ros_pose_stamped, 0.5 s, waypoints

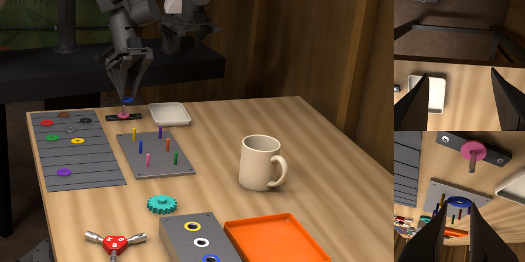R 433 -1 895, 61 -2 -79, -9 99 -10, 28. L 308 208 963, 0 1 -100, -1 100 1, 75. Camera 1799 -567 1493, -79 44 -42, 46 89 7
right_pose: {position: {x: 0.4334, y: -0.0008, z: 0.8951}, orientation: {x: -0.056, y: 0.944, z: -0.032, w: 0.324}}
right_gripper: {position: 0.0284}
left_pose: {position: {x: 0.3079, y: 0.2075, z: 0.9631}, orientation: {x: -0.004, y: 1.000, z: 0.003, w: 0.002}}
left_gripper: {position: 0.0750}

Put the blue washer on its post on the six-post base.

right_pose: {position: {x: 0.6021, y: -0.0349, z: 0.8823}, orientation: {x: -0.217, y: 0.919, z: 0.017, w: 0.328}}
right_gripper: {position: 0.0251}
left_pose: {position: {x: 0.3079, y: 0.2075, z: 0.9631}, orientation: {x: -0.004, y: 1.000, z: 0.003, w: 0.003}}
